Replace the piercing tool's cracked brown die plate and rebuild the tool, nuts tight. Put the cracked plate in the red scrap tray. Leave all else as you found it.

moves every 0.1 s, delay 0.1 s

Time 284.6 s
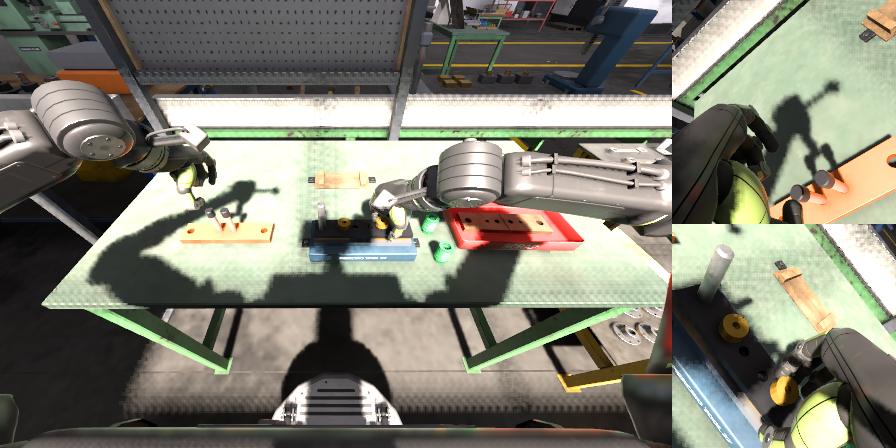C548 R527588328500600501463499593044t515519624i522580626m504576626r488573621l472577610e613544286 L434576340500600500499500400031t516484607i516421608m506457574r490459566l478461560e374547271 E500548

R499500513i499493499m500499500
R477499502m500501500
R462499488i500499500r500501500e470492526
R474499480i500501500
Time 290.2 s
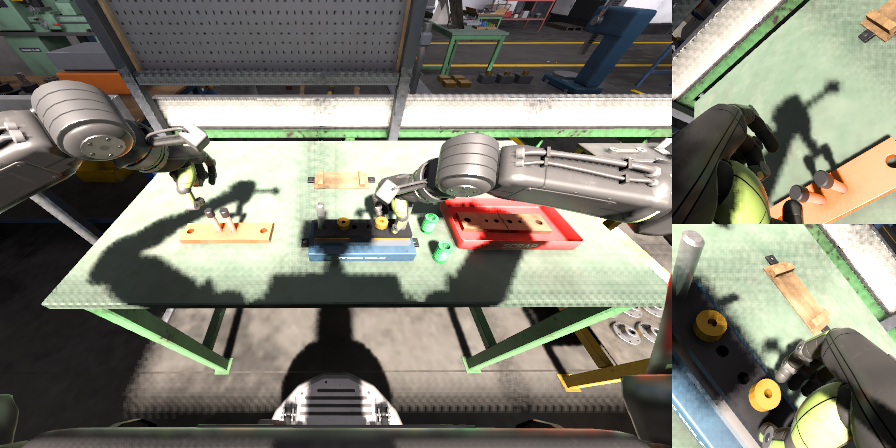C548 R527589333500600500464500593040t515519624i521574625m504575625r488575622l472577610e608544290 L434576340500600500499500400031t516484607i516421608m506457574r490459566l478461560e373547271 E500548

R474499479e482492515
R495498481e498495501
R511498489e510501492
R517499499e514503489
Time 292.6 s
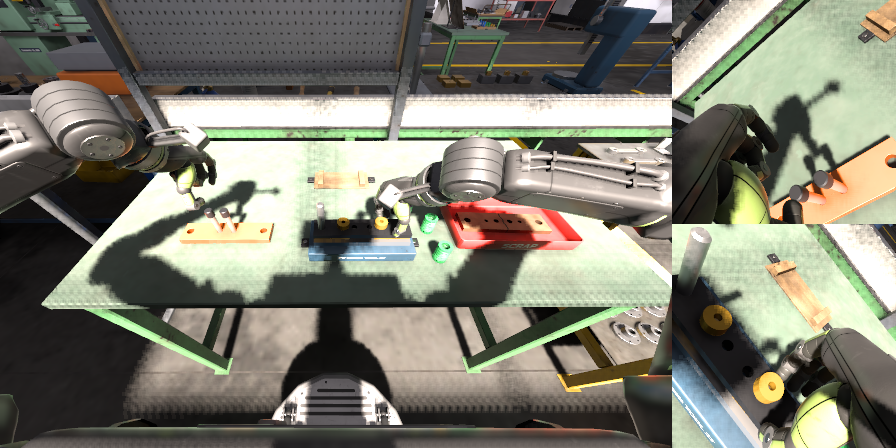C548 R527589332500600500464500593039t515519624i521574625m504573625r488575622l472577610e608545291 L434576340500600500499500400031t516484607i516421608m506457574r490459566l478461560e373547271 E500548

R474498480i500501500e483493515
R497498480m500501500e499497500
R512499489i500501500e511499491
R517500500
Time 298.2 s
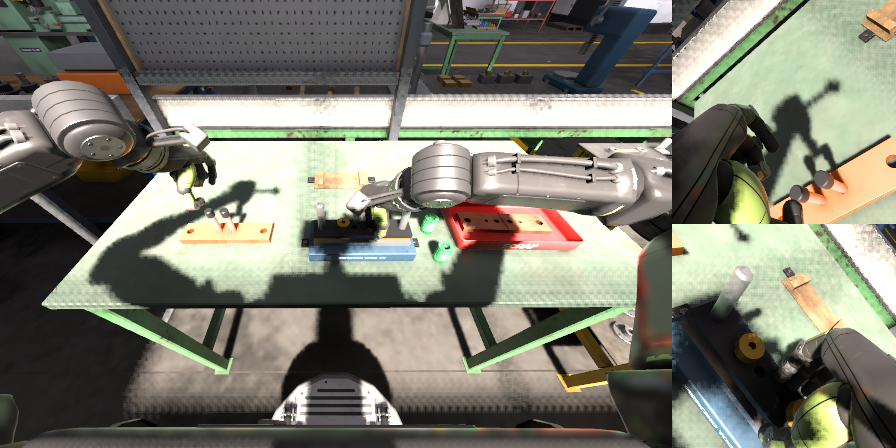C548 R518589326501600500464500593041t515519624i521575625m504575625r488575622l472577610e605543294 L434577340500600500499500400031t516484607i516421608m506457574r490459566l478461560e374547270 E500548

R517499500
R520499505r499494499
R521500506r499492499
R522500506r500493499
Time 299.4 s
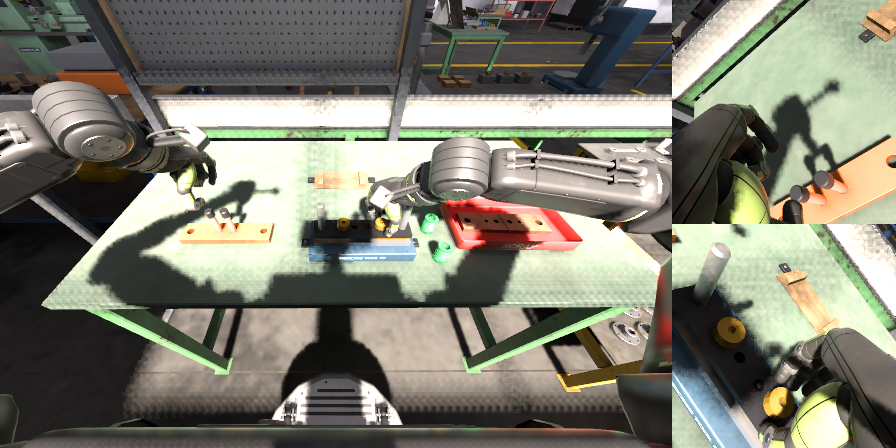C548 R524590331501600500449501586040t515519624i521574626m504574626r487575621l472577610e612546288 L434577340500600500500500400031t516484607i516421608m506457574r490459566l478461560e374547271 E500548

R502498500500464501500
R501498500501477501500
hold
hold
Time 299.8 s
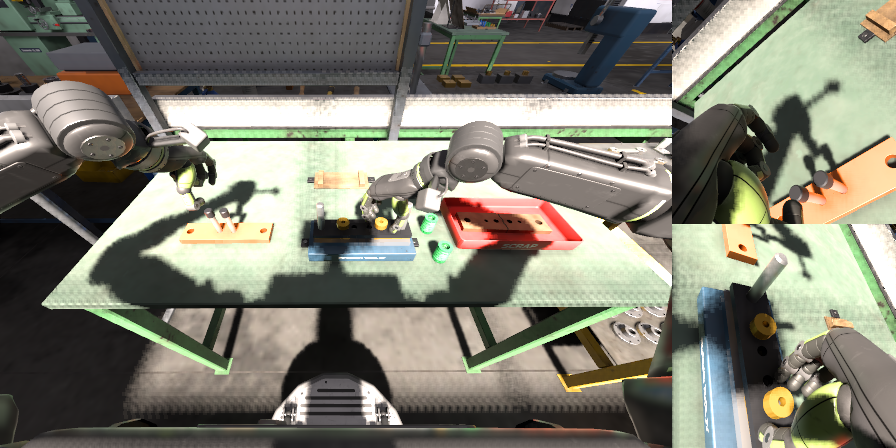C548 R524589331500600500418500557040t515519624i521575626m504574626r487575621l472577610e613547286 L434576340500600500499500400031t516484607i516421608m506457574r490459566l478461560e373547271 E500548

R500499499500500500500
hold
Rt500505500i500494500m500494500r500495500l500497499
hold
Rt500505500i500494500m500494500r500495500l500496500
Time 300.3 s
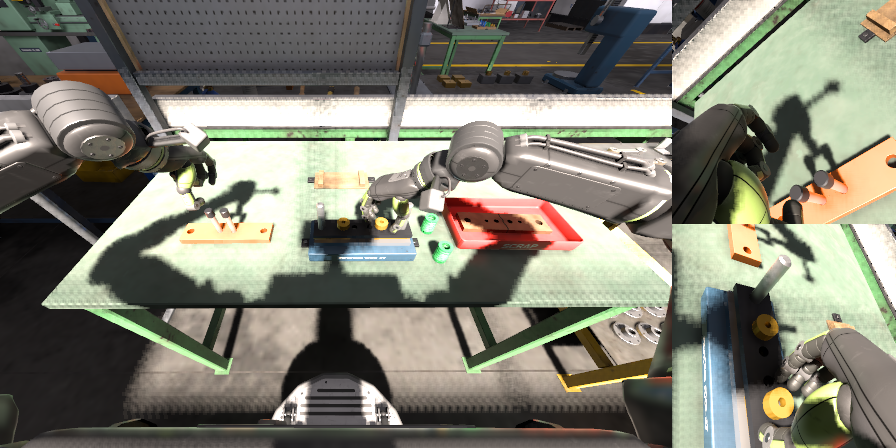C548 R524589332500600500418500557035t515521624i521572626m504571626r487573621l472575609e613547286 L434576340500600500499500400031t516484607i516421608m506457574r490459566l478461560e373547271 E500548

Rt500504500i500494500m500494500r500495500l500494500
Rt500504500i500494500m500494500r500495500
Rt500504500i500494500m500494500r500495500l501495500
R501499499t500505500i500499500m500494500r500495500l500495500
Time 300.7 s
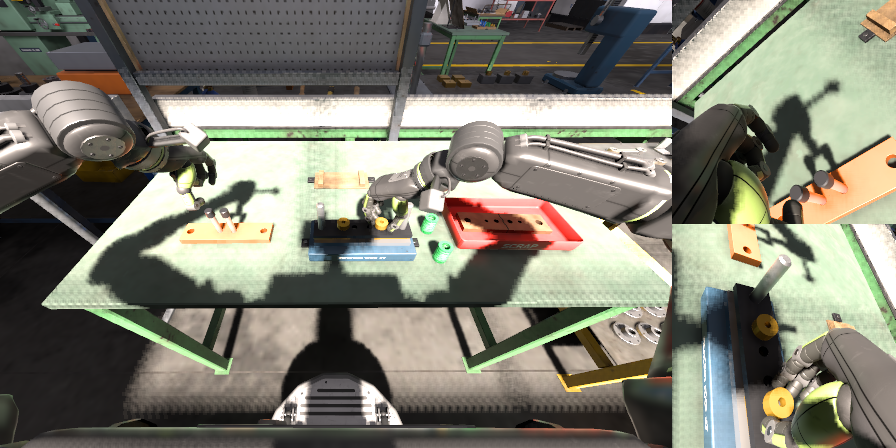C548 R524589332500600500418500557024t515526625i521565626m504564626r487566621l472569609e613547286 L434576340500600500499500400031t516484607i516421608m506457574r490459566l478461560e373547271 E500548

Rt500508498i500494498m500497498r500492500l500491500
Rt502525492i499486495m501494497
Rt504538482i499478491m501489494
Rt505541479i499476490m501487494
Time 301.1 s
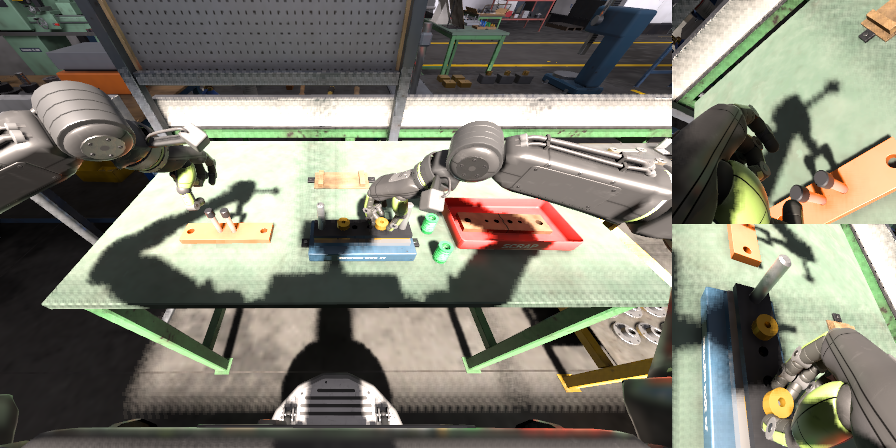C548 R525589331500600500418500557020t515528624i521564626m504563626r487558621l472560609e613547286 L434576340500600500499500400031t516484607i516421608m506457574r490459566l478461560e373547271 E500548

Rt506541480i498474490m501486494r500498500l500498500
Rm501485494
Ri496474489m501484493
hold
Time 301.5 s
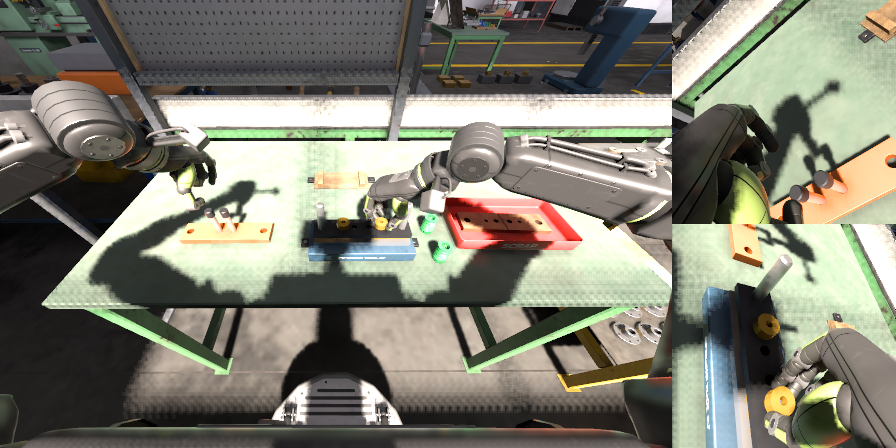C548 R524589331500600500418500557019t514530624i519564626m503563626r487556621l472558609e613548286 L434576340500600500500500400031t516484607i516421608m506457574r490459566l478461560e373547271 E500548

R501499500500501500500
R500499499500505500500i491483492m501484493
R499499499500510500500t506539480m502482492
R499499500500513500500
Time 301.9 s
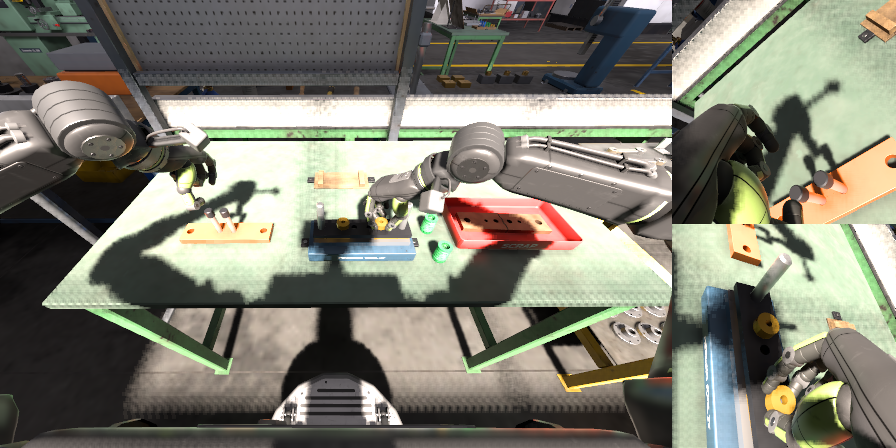C548 R524589331500600500420500561014t514532623i526557624m502565626r487556621l472558609e613547286 L434576340500600500499500400031t516484607i516421608m506457574r490459566l478461560e373547271 E500548

R502499503501514500500t504535482m502478490
R505498504501514499500t498529484i498482492m501480493r500497500l500497500
R507498502500514499500t497520488i499482492r501495498
R507498502500514500500t497521488i499481491m502482493r501495498l500497500
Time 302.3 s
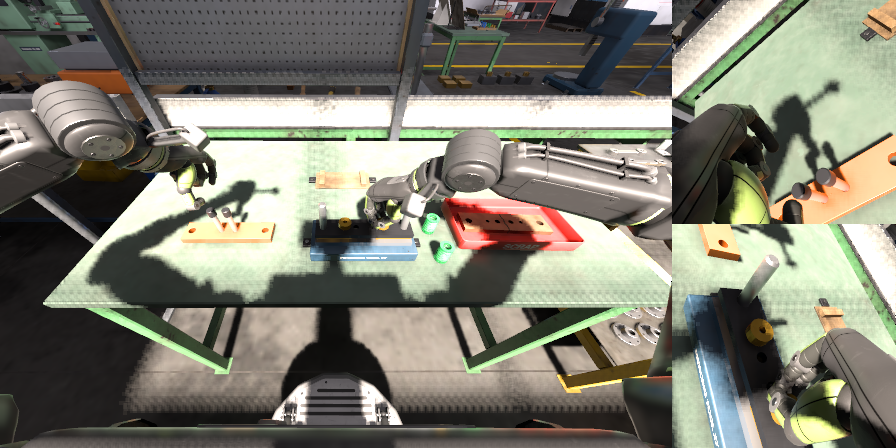C548 R524589330500600500433500574000t524550617i521555624m504564627r487555622l472557609e613546287 L434577340500600500500500400031t516484607i516421608m506457574r490459566l478461560e374547271 E500548

R507498502500514500500t497522487i499479490m501480492r501495498l501497500e497493502
R507499501500514499500
R507499501500514499500
R507499500500511499500t497522486i498477489m499479491l500498500
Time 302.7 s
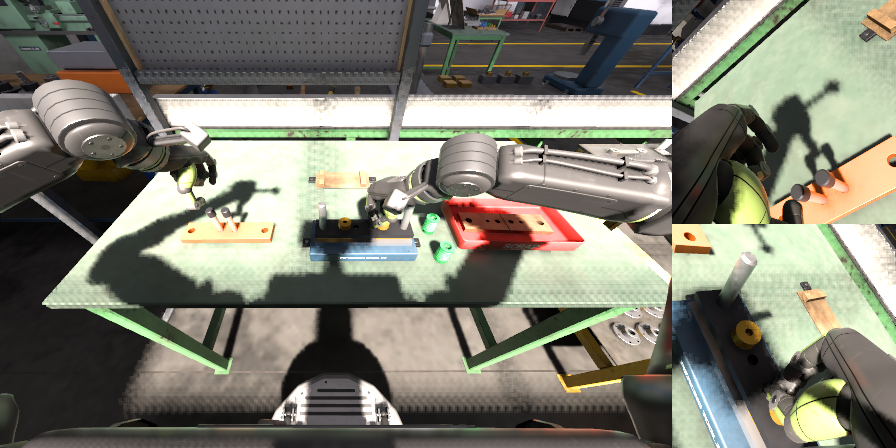C548 R524589331499600500448500585000t525550618i521556625m506564627r488552620l473553609e611544288 L434576340500600500499500400031t516484607i516421608m506457574r490459566l478461560e374547271 E500548

R507499500500508499500
R507499499500506499500t496523486i498477489
R507499499500506499500r500497499
R507499499500506499500i497476489m503479491
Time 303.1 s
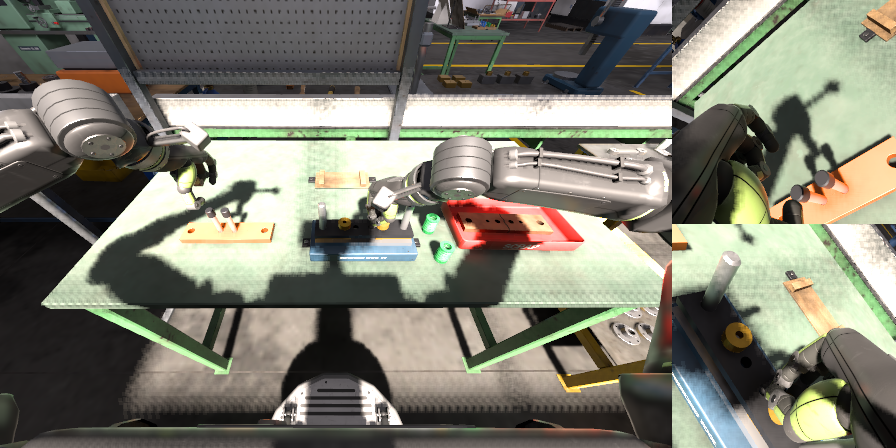C548 R524589331499600500456499590000t525550618i522556625m501563627r488551620l473552609e610544289 L434576340500600500499500400031t516484607i516421608m506457574r490459566l478461560e374547271 E500548

R507500499500506499500l500499500
R507500498500506499500t496523485i498476488
R508500497499506499500i498475488m505480491r501498499l500498500
R502499498500500500500
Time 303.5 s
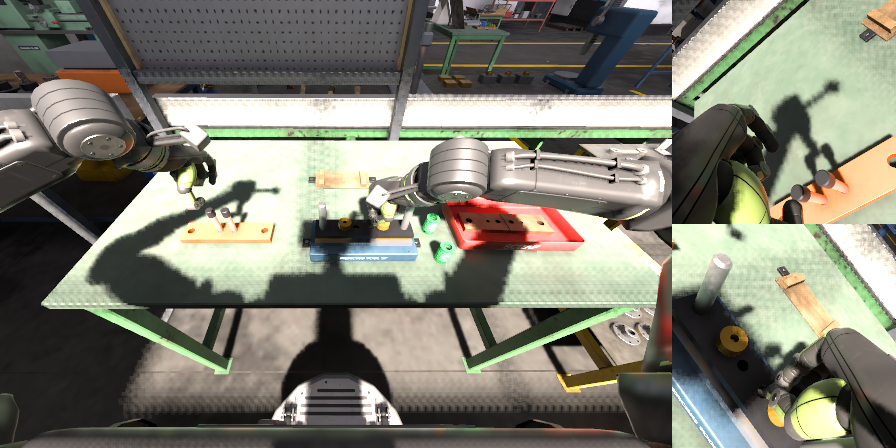C548 R524589331499600501463499593000t525551618i521555625m500561627r488550620l472551609e609544290 L434576339500600500499500400031t516484607i516421608m506457574r490459566l478461560e374547271 E500548

hold
hold
Rt496523485m502481491
hold
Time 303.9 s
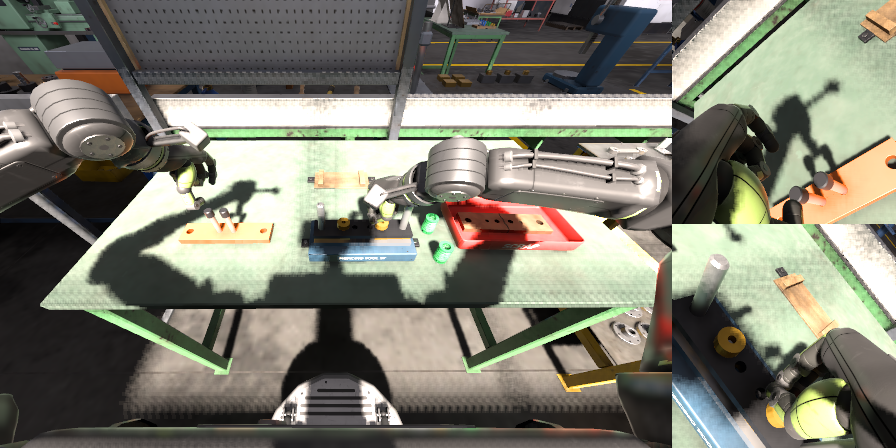C548 R523589332499600501461498592000t526552618i521556626m503559628r489548619l472549609e608544290 L434576339500600500499500400031t516484607i516421608m506457574r490459566l478461560e373547270 E500548

Rt497523485
Rt495515491i499481491m501487493r499504501l499504501
R502500496t491492502i500499497m500502497r499516503l498515502
Rt489471506i500516499m500515499r499521502l499524501
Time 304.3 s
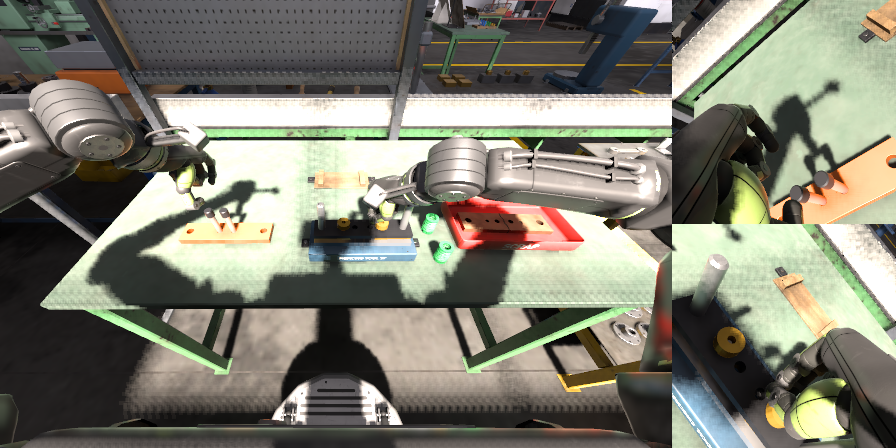C548 R523589332499600501462498592000t526552618i521557626m504560627r488554620l471555610e608544290 L434576339500600500499500400031t516484607i516421608m506457574r490459566l478461560e373547270 E500548

Rt489467507i500518500m499516499r500521501l501521499
R503499497t489465507m500513499
R504500500500500500500t490473502m500504499r500507500l501506499
R503499500500493500500t497492500
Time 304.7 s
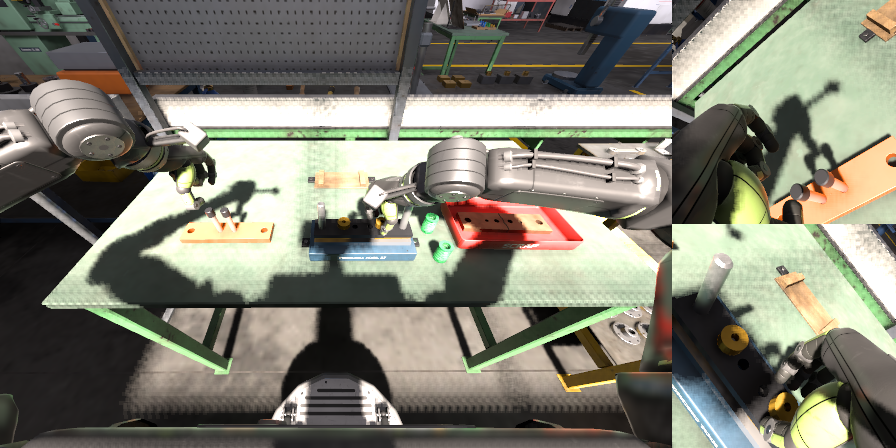C548 R523589331499600501462499592043t514517624i521575626m504576625r488574622l472576609e608544291 L434576340500600500500500400031t516484607i516421608m506457574r490459566l478461560e373547271 E500548

R503499498500486500500t500501500m500499500
R504499497499482499500t502505500
R504500497499481499500
R503500497499475500500
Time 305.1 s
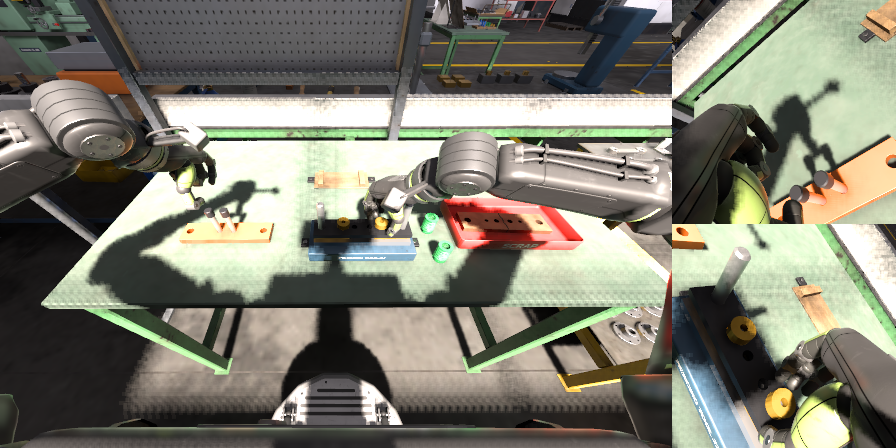C548 R524589331500600500440500580042t515518624i521575626m504575625r488575622l472577610e612545287 L434576340500600500499500400031t516484607i516421608m506457574r490459566l478461560e373547271 E500548

R502500498500468500500
R501500500501476500500
R501500500500490500500
R500499499500498500500
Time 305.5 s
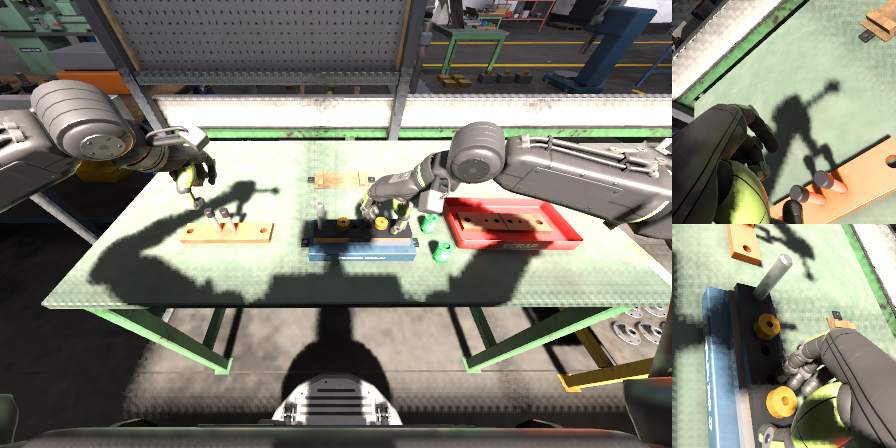C548 R525589331500600500418501557041t515518624i521575626m504575625r488575622l472577610e613547286 L434576340500600500500500400031t516484607i516421608m506457574r490459566l478461560e373547271 E500548

hold
hold
hold
R500499500
R499499501
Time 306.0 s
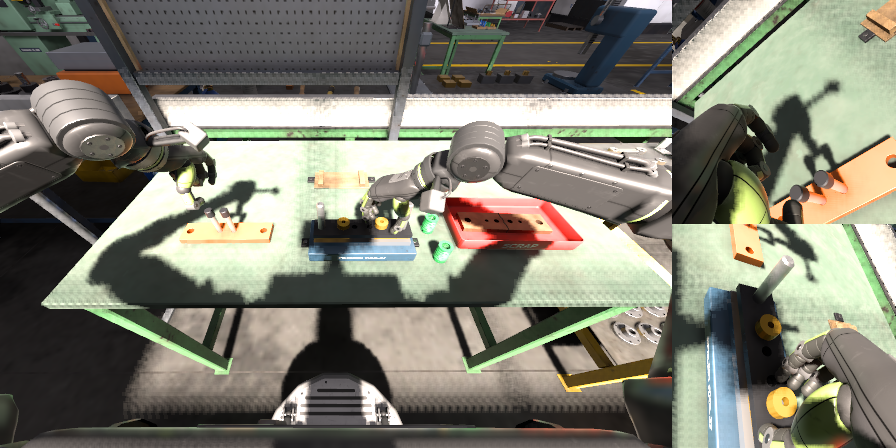C548 R524589331500600500418500557041t515518624i521575626m504575625r488575622l472577610e613547286 L434576340500600500499500400031t516484607i516421608m506457574r490459566l478461560e373547271 E500548

hold
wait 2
Rt500504500i500494500m500495500r500495500l500496500
hold
Rt500504500i500494500m500495500r500495500l500496500
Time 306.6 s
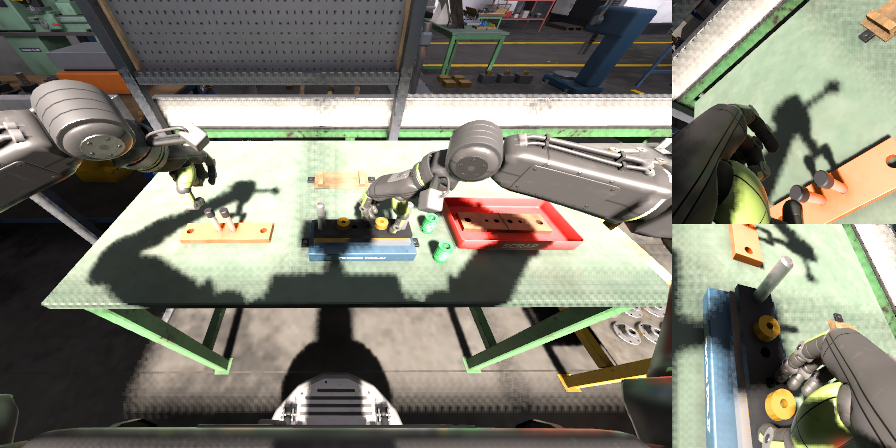C548 R524589331500600500418500557037t515520624i521572626m504572625r488573622l472575610e613547286 L434576340500600500499500400031t516484607i516421608m506457574r490459566l478461560e373547271 E500548

Rt500504500i500494500m500495500r500495500l500495500
Rt500504500i500494500m500495500r500495500
Rt500504500i500494500m500495500r500495500l500495500
Rt500504500i500494500m500495500r500495500l500494500
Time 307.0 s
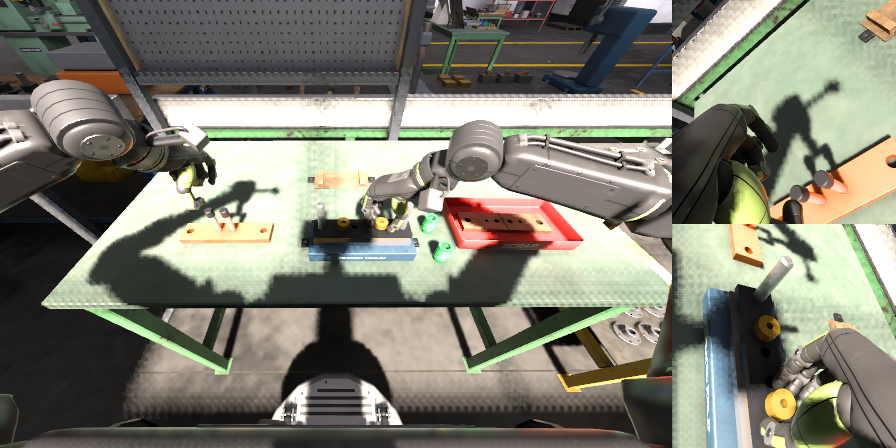C548 R524589331500600500418500557025t515525624i521565626m504566625r488567622l472570610e613547286 L434576340500600500499500400031t516484607i516421608m506457574r490459566l478461560e373547271 E500548

Rt500504500i500499500m500495500r500495500l500494500
Ri500496498m500498499r500493500l501492500
Rt502520494i499487495m500495497
Rt504535485i499479492m500490495
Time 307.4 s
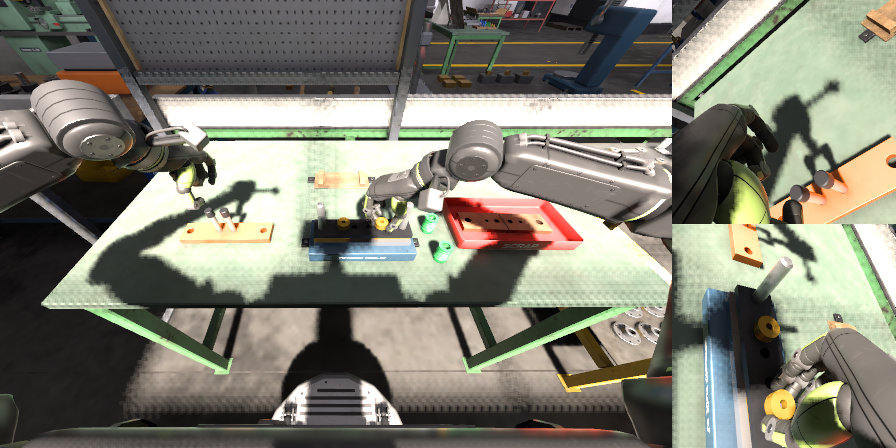C548 R524589331500600500418500557022t515527625i521563626m504564626r488559622l472561610e613547286 L434576340500600500499500400031t516484607i516421608m506457574r490459566l478461560e373547271 E500548

Rt505541480i499475490m500487495
Rm501487495
Rt505539480i499474489m501485494r500498500l500499500
hold
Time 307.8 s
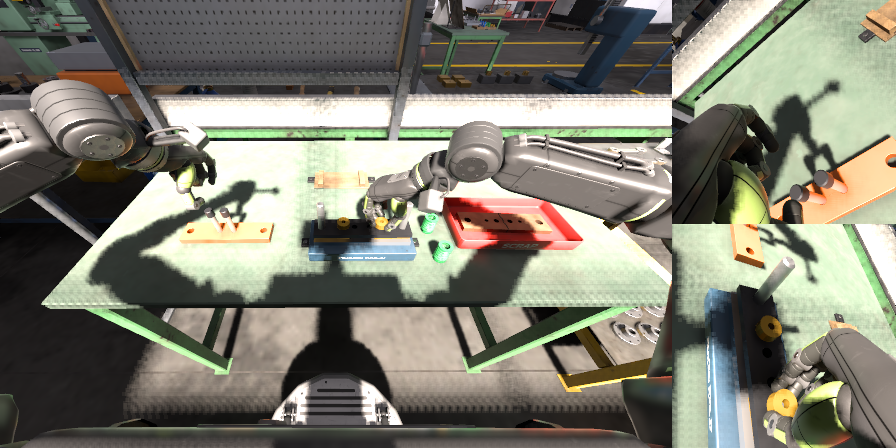C548 R524589331500600500418500557018t515530624i520562626m503564625r488557622l473559610e613547286 L434576340500600500500500400031t516484607i516421608m506457574r490459566l478461560e373547271 E500548

Rt505539480
hold
Rt503525491i499485495m501491497
R501500501t501504499i500498499m500498499
Rt500498500i500502500m500502500r500502500l500502500
Rt500497500i500504500m500504500r500505500l500504500
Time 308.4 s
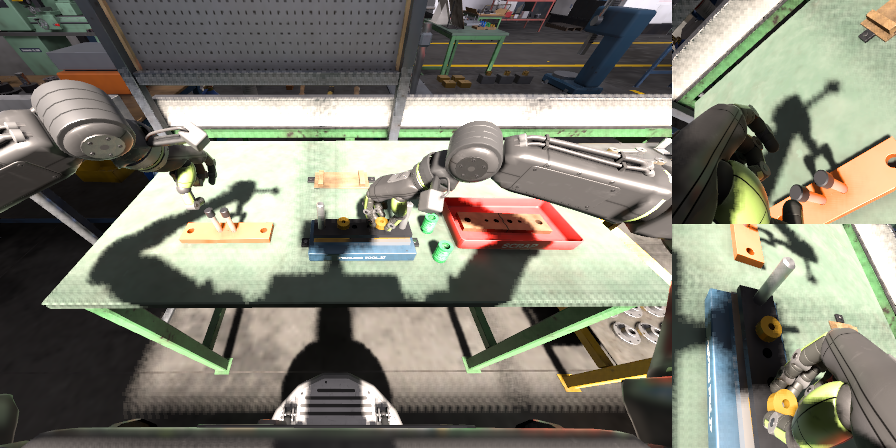C548 R524589331500600500418500557020t515529624i521562626m503565626r488556622l473558610e613548286 L434576340500600500499500400031t516484607i516421608m506457574r490459566l478461560e373547271 E500548

R501499500t500494500i499509500m500508500r500512500l500511500
R501498500t500489500i499514500m501510500r500514500l499516500
Rt500491500i500511500m501506500r500512500l500513500
R502498500t500496500i500504500r500509500l500509499
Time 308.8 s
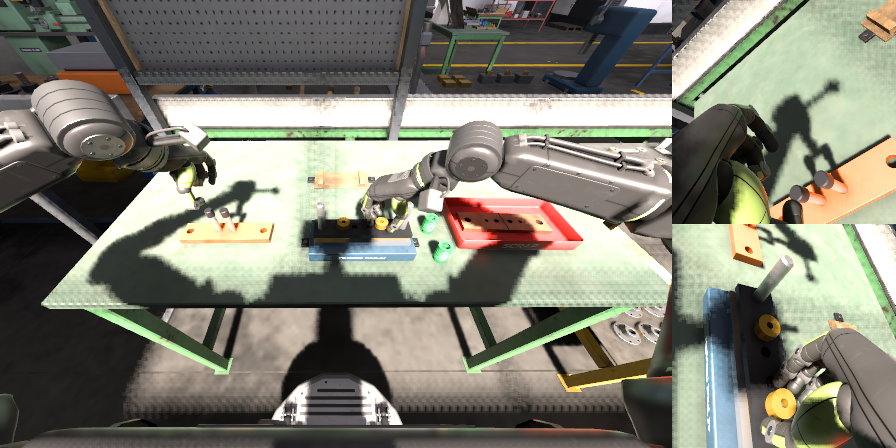C548 R524589331500600500418500557039t515520624i521574626m503574626r488569622l472572610e613547286 L434576340500600500499500400031t516484607i516421608m506457574r490459566l478461560e373547271 E500548

R503499500
hold
hold
hold
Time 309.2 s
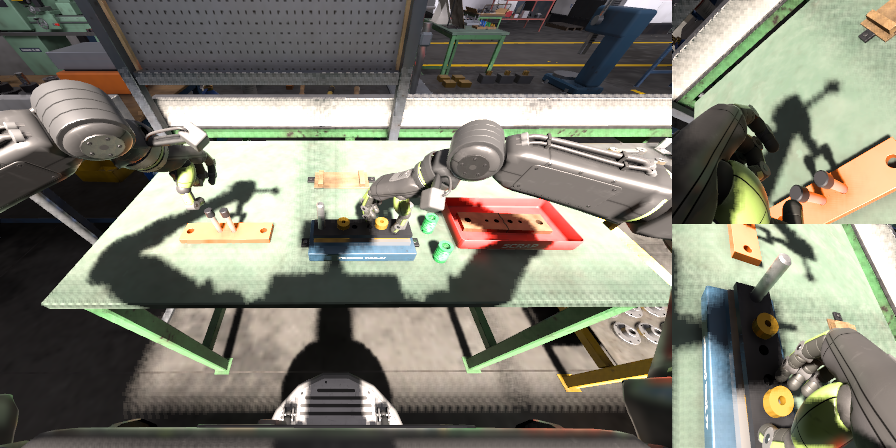C548 R525589331500600500418500557042t515518624i521575626m504575626r488575622l473578609e613547286 L434576340500600500499500400031t516484607i516421608m506457574r490459566l478461560e373547271 E500548

Rt500505501i500494500m500494500r500495500l500494500
hold
Rt500505500i500493500m500494500r500495500l500494500
Rt500506500i500493500m500494500r500495500l500495500
Rt500506500i500493500m500494500r500495500l500495500
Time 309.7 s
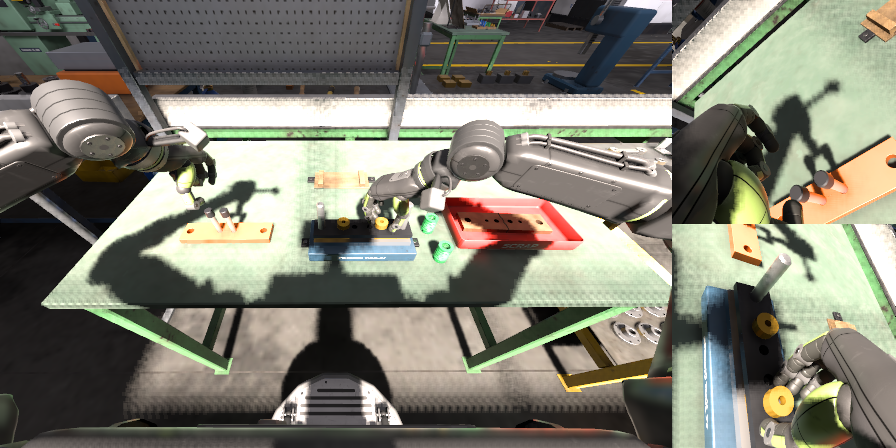C548 R525589331500600500418500557028t515524625i521567626m504568626r488569622l472571609e613547286 L434576340500600500499500400031t516484607i516421608m506457574r490459566l478461560e373547271 E500548

Rt500505500i500498500m500494500r500495500l500495500
Rt500506499i500499499m500494499r500495500l500495500
Rt501513496i500490497m501496498r500492500l500492500
Rt503529489i499481494m501493496
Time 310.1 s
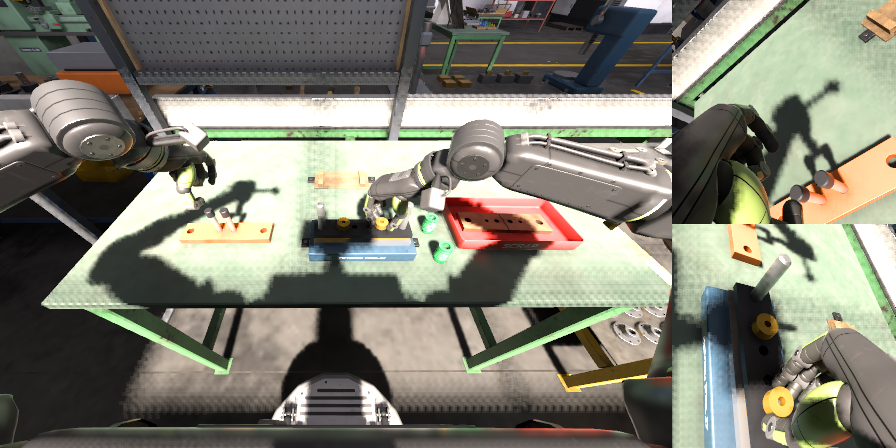C548 R525589331500600500418500557021t515528625i521566626m504564626r488562622l472563609e613547286 L434576340500600500499500400031t516484607i516421608m506457574r490459566l478461560e373547271 E500548

Rt503531487i499479493m501492496
Rm500491496r500498500
Ri499479493
Rt502530487i499478492m501490496
Rt503531487
Rt503532486i500477491
Rm501489496
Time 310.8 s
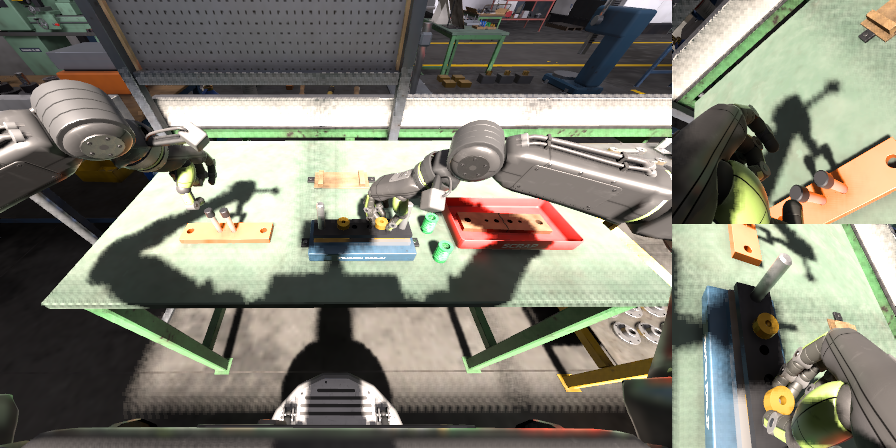C548 R525589331500600500418500557019t516530624i522565626m504564625r488557622l472559609e613548286 L434576340500600500500500400031t516484607i516421608m506457574r490459566l478461560e373547271 E500548

Rt503533485
R500498500t503537482i498475490m501488495
Rt504540480i498473489m501487495
hold
Rm500487494
Rt504540479
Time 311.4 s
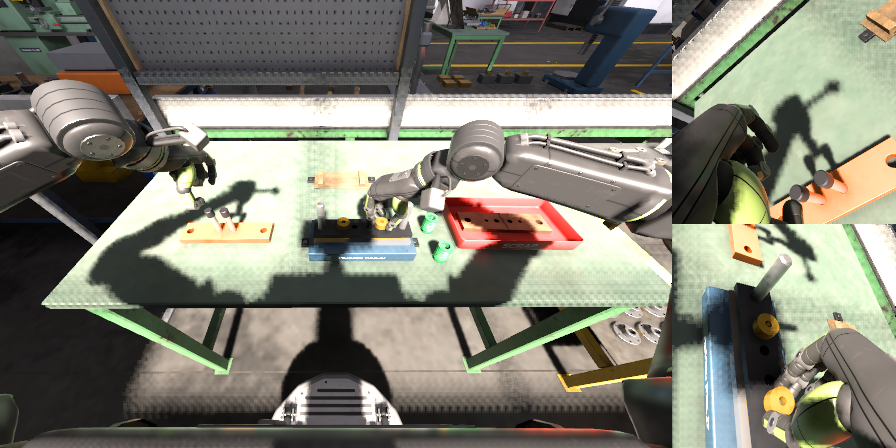C548 R525589331500600500418500557019t515530624i517565626m503563625r488557622l472559609e613548286 L434576340500600500499500400031t516484607i516421608m506457574r490459566l478461560e373547271 E500548

hold
R500498501501504500500
R500498501501510501500e500493499
R500498501501513501500
R500498501500513500500
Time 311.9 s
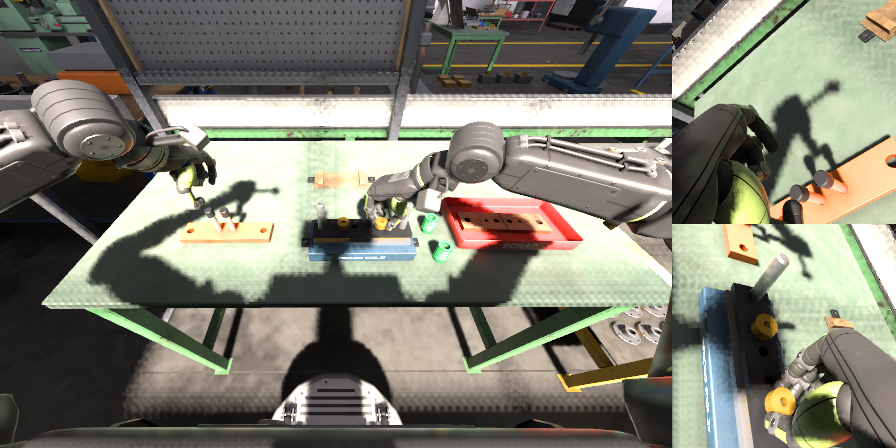C548 R524589331499600500423500564019t513530624i517564626m502563625r488557622l472559609e613546286 L434576340500600500499500400031t516484607i516421608m506457574r490459566l478461560e373547271 E500548

R500498501500513500500
R501498502501514500500
R501498502501514500500
R501498502500514499500
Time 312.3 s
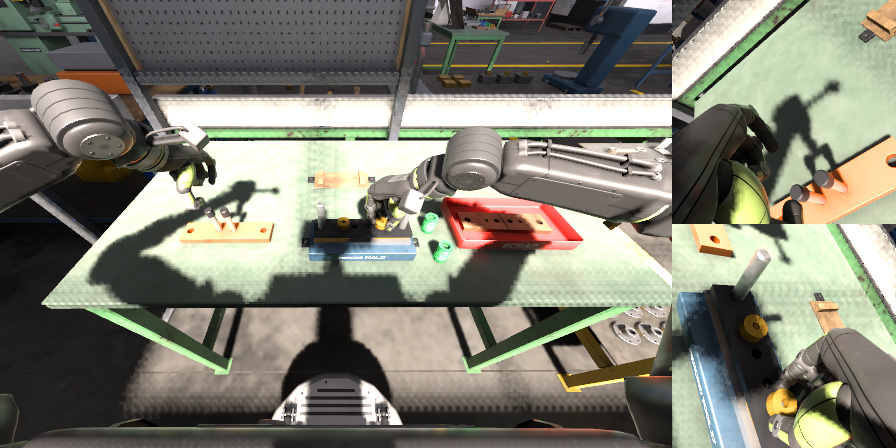C548 R524589331499600500436500577019t509530623i517563625m503564625r488557622l472559609e612545287 L434576340500600500499500400031t516484607i516421608m506457574r490459566l478461560e373547271 E500548

R502498502500511499500t513541480
R503498502501508500500
R503498502501506500500t516541479i502476490
R501499499500499500500
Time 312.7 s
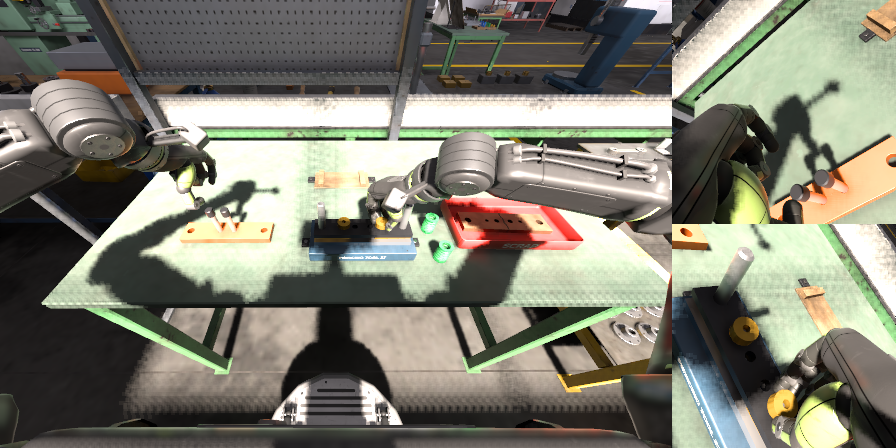C548 R524589331499600500447500585018t506530623i518562625m503564625r488557622l472559609e611544288 L434576340500600500499500400031t516484607i516421608m506457574r490459566l478461560e374547271 E500548

hold
R502499500
Rt516542479
hold
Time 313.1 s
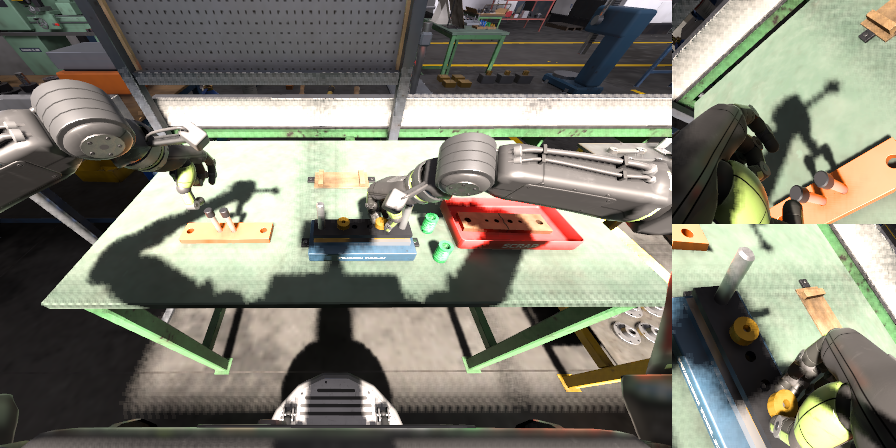C548 R524589331499600500444500583019t509529623i517563625m503564625r488557622l472559609e611545288 L434576340500600500499500400031t516484607i516421608m506457574r490459566l478461560e373547271 E500548

Rt513535485i503479492m501490496
R501500499t504514497i501492498m501496499
Rt498499500i499501500m500501500r500501500l500501500
Rt498497500i497503500m500503500r500503500l500503500
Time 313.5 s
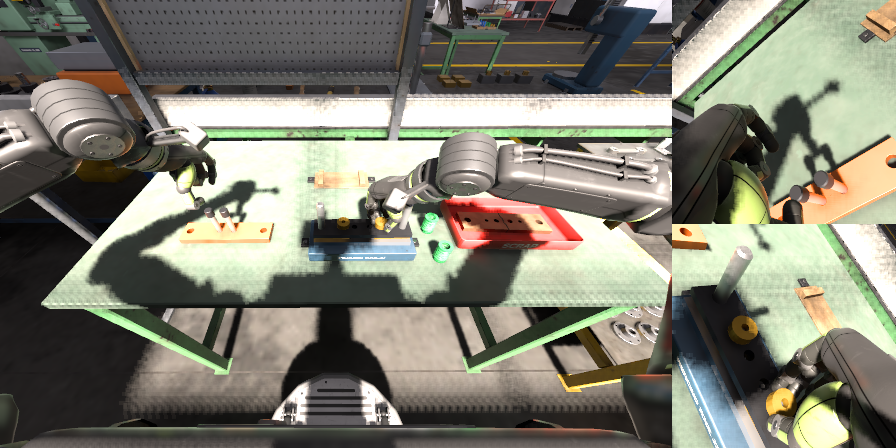C548 R524589331499600500445500583021t510528624i519563626m503565626r488557622l472559609e611545288 L434576340500600500499500400031t516484607i516421608m506457574r490459566l478461560e373547271 E500548

R501499499t499496500i498505500m499505500r500506500l500506500
Rt503487499i499514499m500514499r500517500l498517501
R501498499t505488500i501515499m501511500l499513501
R500497499t505493500i503508500m502506500r500512500l501512500
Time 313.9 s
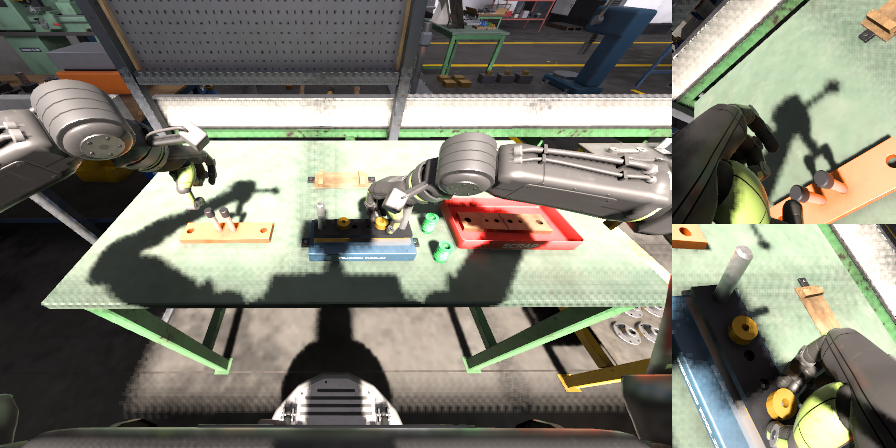C548 R524589331500600500445500584044t511517624i517576625m503577625r487572622l471574610e611544288 L434576340500600500499500400031t516484607i516421608m506457574r490459566l478461560e373547271 E500548

R500496499t503500500i503500500m501500500
R500489499500502500500t502502500i502497500
R500480499500505500500t501501501i501498500m500499500
R500466499500508500500
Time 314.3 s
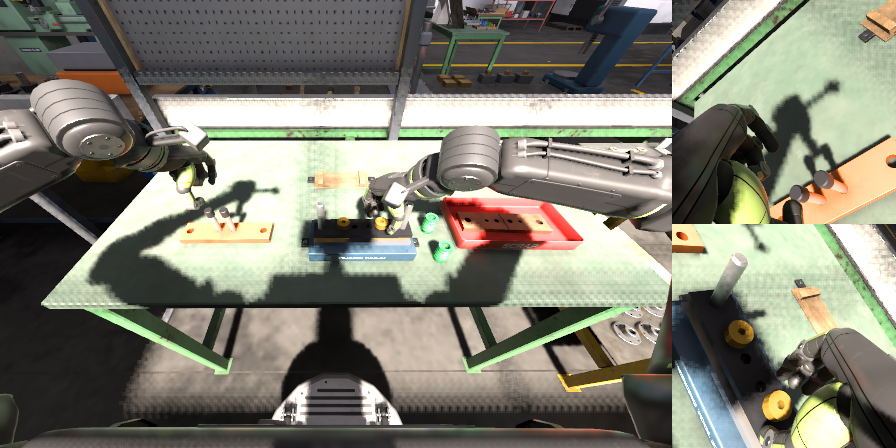C548 R524584331500600500448500585044t515517624i520576625m504577625r487577622l473579609e610542288 L434576340500600500499500400031t516484607i516421608m506457574r490459566l478461560e373547271 E500548

R502456500500509500500
R515462504500510500500
R530476509500512500500e511489485
R542488513500512500500
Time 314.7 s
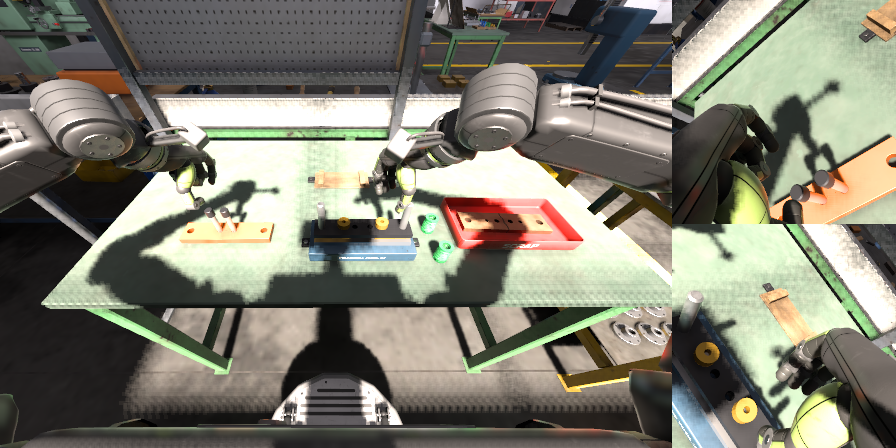C548 R530570333500600500462500593044t515517625i521576625m504576625r487577622l473579609e612535285 L434576340500600500499500400031t516484607i516421608m506457574r490459566l478461560e374547271 E500548

R548496516500511499500
R549503516500511499500
R547509515500512500500
R537522511500512500500
